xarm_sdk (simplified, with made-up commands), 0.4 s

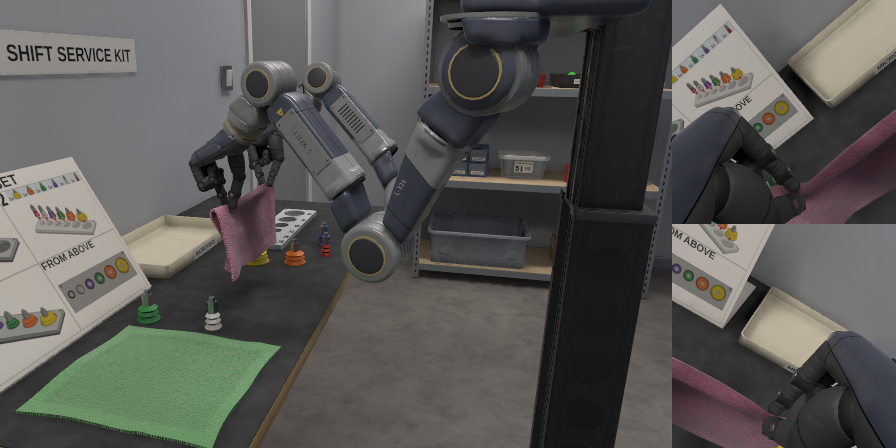R 517 -107 212, 0 19 -98, 100 3 1, 0, tips 15 31 124, 18 46 124, 6 45 63, -10 43 56, -22 41 51. L 515 82 212, -1 -8 -100, -99 12 0, 0, tips 15 -30 124, 18 -45 124, 6 -45 63, -10 -41 56, -22 -41 51. Base. Camera 95 936 448, 23 -93 -28, -97 -25 1
right.set_servo_cartesian([517.0, -107.0, 211.9, 179.5, -10.7, 92.0])
right.set_gripper_position(0)
right.move_thumb(15.5, 30.5, 124.4)
right.move_index(17.5, 45.9, 123.9)
right.move_middle(6.2, 45.1, 62.6)
right.move_ring(-10.0, 42.8, 55.9)
right.move_little(-21.9, 41.5, 50.7)
left.set_servo_cartesian([514.8, 81.6, 212.3, 180.0, -4.8, -96.9])
left.set_gripper_position(0)
left.move_thumb(15.4, -30.3, 124.4)
left.move_index(17.6, -45.4, 123.7)
left.move_middle(6.2, -44.7, 62.9)
left.move_ring(-10.2, -41.4, 56.4)
left.move_little(-21.8, -41.5, 51.2)
base.move(0.0, 0.0, 0.0)

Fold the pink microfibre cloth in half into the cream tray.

right.set_servo_cartesian([517.4, -107.5, 226.3, 179.6, -10.6, 92.1])
right.move_thumb(19.6, 68.9, 107.1)
right.move_index(24.7, 13.8, 102.4)
right.move_middle(6.2, 45.1, 62.5)
right.move_ring(-10.2, 43.1, 55.8)
right.move_little(-21.4, 41.0, 51.3)
left.set_servo_cartesian([516.1, 81.8, 226.7, 179.8, -4.8, -97.0])
left.move_thumb(19.3, -71.8, 105.6)
left.move_index(24.8, -13.8, 102.4)
left.move_middle(6.2, -44.6, 62.6)
left.move_ring(-9.8, -43.1, 55.6)
left.move_little(-21.5, -41.6, 51.1)
